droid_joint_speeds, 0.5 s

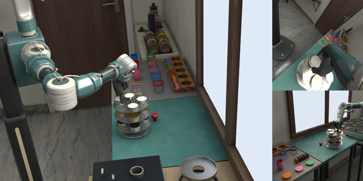R joints 81 86 -85 118 120 -69 -64, 372 -248 987, 0 0 -100, 0 100 0, 28, tips 15 16 124, 15 75 125, 7 45 63, -10 42 56, -22 42 51. Torso joints 706. Base. Camera 23 -1631 1745, 26 85 -46, 94 -34 -9

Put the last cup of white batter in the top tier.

[-0.04, -0.01, -0.03, -0.02, -0.02, 0.04, -0.04, 0.86, 0.000, 0.000, 0.000, 0.000, 0.000, 0.000, 0.000, 0.000, 0.000, 0.000, 0.000, 0.000, 0.000, 0.000, 0.000, 0.000, 0.000, 0.000, 0.000]
